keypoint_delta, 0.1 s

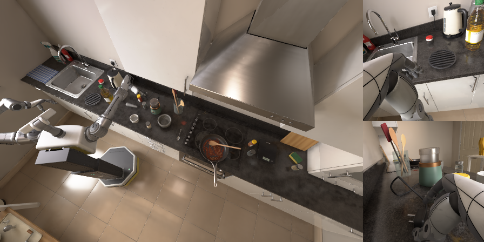R -415 1301 1041, 70 70 13, 42 -26 -87, 37, tips 13 14 134, 16 88 135, 7 47 80, -11 43 71. L -1202 1113 696, 30 95 -5, -13 -1 -99, 104, tips 9 10 133, 25 -113 135, 7 -112 136, -11 -113 131. Base. Camera 1338, 2 89 46, 100 -2 0

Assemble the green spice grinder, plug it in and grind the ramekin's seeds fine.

R500509500501498496497501504t500500500i500500500m500500500r500500500 L500500500499500500499500500i500500500m500500500r500500500 B500500500
